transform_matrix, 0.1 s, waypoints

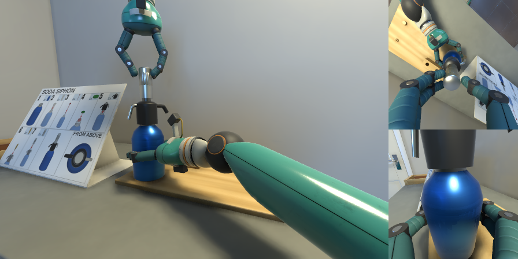R 512 312 79, 26 95 -17, 96 -27 1, 69, tips 0 -44 145, 12 42 146, -12 43 146. L 509 307 282, -1 0 -100, -59 81 1, 29, tips 0 23 145, 12 -22 146, -12 -22 146. Base. Head 23 8. Camera 187 36 196, 91 39 -15, 39 -92 0
right matrix: 0.039 0.964 0.263 0.512 0.167 -0.266 0.949 0.312 0.985 0.007 -0.172 0.079; gripper: 0.069; thumb: 0.000 -0.044 0.145; index: 0.012 0.042 0.146; middle: -0.012 0.043 0.146
left matrix: -0.806 -0.592 -0.009 0.509 -0.593 0.806 0.005 0.307 0.004 0.009 -1.000 0.282; gripper: 0.029; thumb: 0.000 0.023 0.145; index: 0.012 -0.022 0.146; middle: -0.012 -0.022 0.146
base: 0.000 0.000 0.000
head: 0.403 0.146

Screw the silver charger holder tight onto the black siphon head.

right matrix: 0.042 0.964 0.263 0.513 0.168 -0.266 0.949 0.312 0.985 0.005 -0.173 0.078; gripper: 0.055; thumb: 0.000 -0.013 0.139; index: 0.012 0.017 0.142; middle: -0.012 0.017 0.142
left matrix: -0.798 -0.603 -0.009 0.510 -0.603 0.798 0.004 0.308 0.005 0.009 -1.000 0.281; gripper: 0.022; thumb: 0.000 0.020 0.145; index: 0.012 -0.019 0.146; middle: -0.012 -0.019 0.146
head: 0.401 0.146
